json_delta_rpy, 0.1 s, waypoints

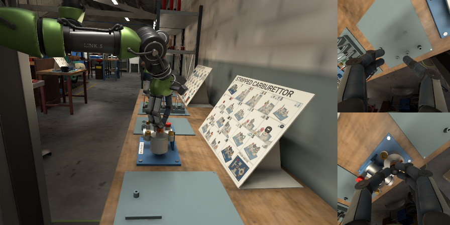R 414 -56 125, -1 -1 -100, -62 -79 1, 9, tips 0 -14 145, 12 12 145, -12 13 146. L 396 239 145, 15 18 -97, -62 -75 -23, 40, tips 0 29 146, 12 -28 146, -12 -28 146. Base. Camera 388 -641 331, 8 96 -28, 100 -7 6

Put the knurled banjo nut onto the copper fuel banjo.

{"right": {"position": {"x": 0.0, "y": -0.4, "z": -1.1}, "rotation": {"roll": 0.1, "pitch": -1.0, "yaw": -7.6}, "grip": 0.00, "thumb": {"thumb_x": 0.0, "thumb_y": 2.1, "thumb_z": -1.0}, "index": {"index_x": 0.0, "index_y": -0.5, "index_z": -0.5}, "middle": {"middle_x": 0.0, "middle_y": -1.4, "middle_z": -0.5}}, "left": {"position": {"x": 0.8, "y": -0.3, "z": -0.1}, "rotation": {"roll": -0.3, "pitch": 0.4, "yaw": -0.7}, "thumb": {"thumb_x": 0.0, "thumb_y": 0.3, "thumb_z": 0.0}, "index": {"index_x": 0.0, "index_y": 0.4, "index_z": -0.2}, "middle": {"middle_x": 0.0, "middle_y": -0.2, "middle_z": 0.0}}, "base": {"forward": 0.1, "left": -0.2, "turn_left": -0.1}}
